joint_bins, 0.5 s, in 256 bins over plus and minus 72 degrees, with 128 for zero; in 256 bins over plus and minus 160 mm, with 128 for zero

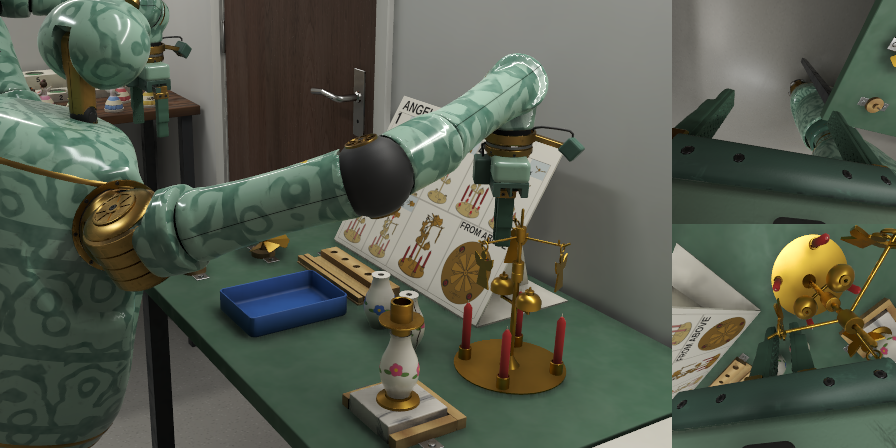R joints 137 47 -108 69 -117 125 12, 611 -379 178, 0 0 -100, -59 -81 0, 14. L joints 27 134 4 121 164 -96 54, 390 366 202, 0 0 -100, 0 -100 0, 110. Torso joints 164. Base. Camera -239 -1266 636, 51 79 -35, 84 -54 1

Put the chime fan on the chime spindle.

137 121 126 126 129 138 122 61 128 128 128 128 128 128 128 255 128 128 128 128
